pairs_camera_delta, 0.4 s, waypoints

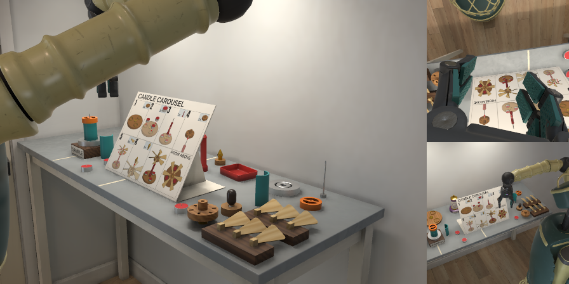R -287 -141 1145, -1 97 24, -29 -24 93, 74. Camera 1317, 0 -97 -24

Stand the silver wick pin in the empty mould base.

position x=+138 y=+32 z=-22 rotation rx=+0.0 ry=+13.8 rz=+3.0 grip=-22
